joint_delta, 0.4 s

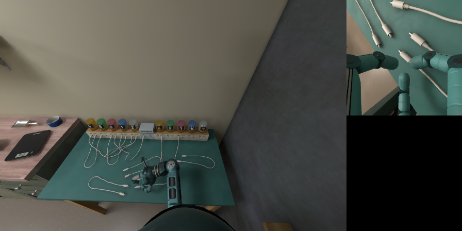R joints -20 1 96 77 -98 95, 280 279 44, -27 52 -81, 36 -72 -59, 23, tips 0 -19 136, 17 10 137, -17 10 137. Torso joints 720. Base. Head 17 43. Camera 112 25 800, 70 22 -68, 30 -96 0

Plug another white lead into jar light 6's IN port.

R499496506499501501499t500499500i500500500m500500500 B547500490 E499500
